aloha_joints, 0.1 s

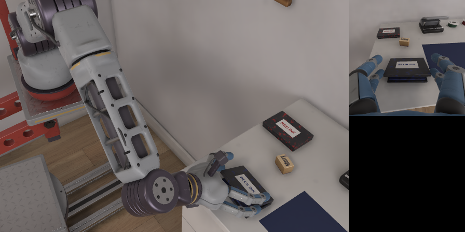R joints 85 49 80 66 71 -36, 588 -641 58, 86 7 -50, 9 -100 0, 105, tips 18 -60 147, 18 61 147, -18 62 146, -18 -62 146. Torso joints 315. Base. Camera 243 -1018 762, 31 63 -71, 90 -44 0
[1.479, 0.859, 1.403, 1.159, 1.244, -0.623, 0.83, 0.018, -0.060, 0.147, 0.018, 0.061, 0.147, -0.018, 0.062, 0.146, -0.018, -0.062, 0.146, 0.315, 0.000, 0.000, 0.000]

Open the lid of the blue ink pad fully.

[1.477, 0.854, 1.404, 1.164, 1.245, -0.623, 0.84, 0.018, -0.060, 0.147, 0.018, 0.061, 0.147, -0.018, 0.059, 0.147, -0.018, -0.059, 0.146, 0.315, 0.000, 0.000, 0.000]
